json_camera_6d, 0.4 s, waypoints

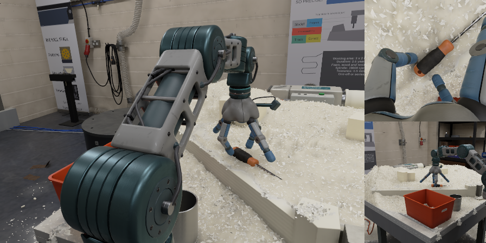R 176 77 802, 8 93 35, -87 23 -43, 50, tips 0 -35 157, 124 0 138, 0 35 157, -124 0 138. Camera 1274, -5 -95 -31
{"arm": {"position": [0.176, 0.077, 0.802], "rotation": [0.478, 0.269, -0.836, -0.875, 0.231, -0.425], "gripper": 0.050, "thumb": [0.000, -0.035, 0.157], "index": [0.124, 0.000, 0.138], "middle": [0.000, 0.035, 0.157], "ring": [-0.124, 0.000, 0.138]}}

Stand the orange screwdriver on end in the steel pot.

{"arm": {"position": [0.178, 0.096, 0.808], "rotation": [0.474, 0.261, -0.841, -0.878, 0.209, -0.430], "gripper": 0.051, "thumb": [0.000, -0.035, 0.157], "index": [0.124, 0.000, 0.138], "middle": [0.000, 0.035, 0.157], "ring": [-0.124, 0.000, 0.138]}}
